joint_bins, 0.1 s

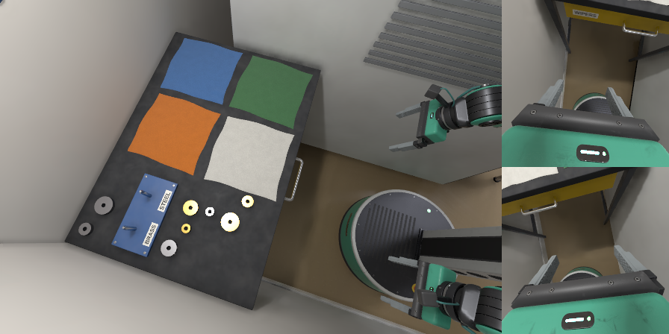R joints -2 10 -21 122 0 -92 23, 476 -165 949, 43 1 -90, 1 -100 -1, 110. L joints -9 10 -5 131 6 -98 10, 429 253 972, 38 -1 -92, 0 -100 1, 84. Torso joints 828. Base. Camera 781 290 1606, 10 -28 -96, -94 -35 0

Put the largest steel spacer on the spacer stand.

129 128 128 127 128 128 128 255 129 128 128 127 128 128 128 195 128 131 128 128
